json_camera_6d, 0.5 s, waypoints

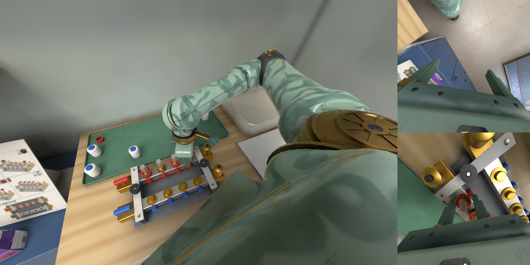R -37 89 486, 2 64 77, -5 77 -64, 40. L -446 394 43, -1 64 76, -31 73 -61, 110. Base. Head -42 50. Camera 1409, 0 -64 -77
{"right": {"position": [-0.037, 0.089, 0.486], "rotation": [0.999, 0.026, -0.045, -0.049, 0.766, -0.641], "gripper": 0.040}, "left": {"position": [-0.446, 0.394, 0.043], "rotation": [0.951, 0.242, -0.193, -0.309, 0.726, -0.615], "gripper": 0.110}, "base": [0.000, 0.000, 0.000], "head": [-0.732, 0.872]}

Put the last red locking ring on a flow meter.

{"right": {"position": [-0.038, 0.050, 0.449], "rotation": [0.999, 0.026, -0.045, -0.049, 0.765, -0.642], "gripper": 0.040}, "left": {"position": [-0.446, 0.393, 0.043], "rotation": [0.951, 0.242, -0.193, -0.309, 0.726, -0.615], "gripper": 0.110}, "base": [0.000, 0.000, 0.000], "head": [-0.731, 0.871]}
